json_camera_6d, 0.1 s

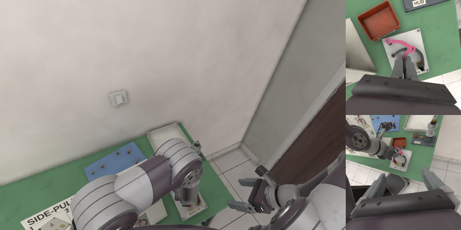R 236 286 613, -55 29 79, 62 -49 61, 94. L 55 373 786, 1 44 90, 100 1 -1, 10. Base. Camera 889, 0 -72 -70
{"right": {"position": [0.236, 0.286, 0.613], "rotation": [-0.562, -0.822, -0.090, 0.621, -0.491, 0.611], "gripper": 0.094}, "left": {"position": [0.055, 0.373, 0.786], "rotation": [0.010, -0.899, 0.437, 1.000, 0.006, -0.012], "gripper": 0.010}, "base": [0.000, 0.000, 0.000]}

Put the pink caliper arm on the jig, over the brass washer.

{"right": {"position": [0.236, 0.286, 0.613], "rotation": [-0.563, -0.822, -0.090, 0.621, -0.492, 0.610], "gripper": 0.094}, "left": {"position": [0.056, 0.379, 0.792], "rotation": [0.011, -0.899, 0.438, 1.000, 0.006, -0.011], "gripper": 0.000}, "base": [0.000, 0.000, 0.000]}
